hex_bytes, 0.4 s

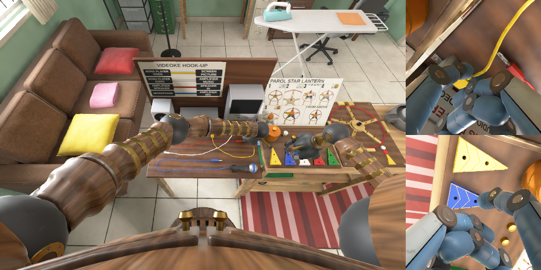R 466 846 372, -10 98 16, 51 -8 86, 0, tips 0 22 146, 20 0 179, 0 -24 104, -20 1 179. L 286 943 539, 9 90 43, 2 43 -90, 0, tips 0 -21 147, 11 -3 181, 0 24 105, -10 -3 180. Base. Head 0 60. Camera 1008, 0 87 49, 100 0 0

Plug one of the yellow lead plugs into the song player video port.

8047FF7FF800800800FFF8007F98188008008008008008008008008007D27EB809800800800FFF800800800800800800800800800800800800800800800800800
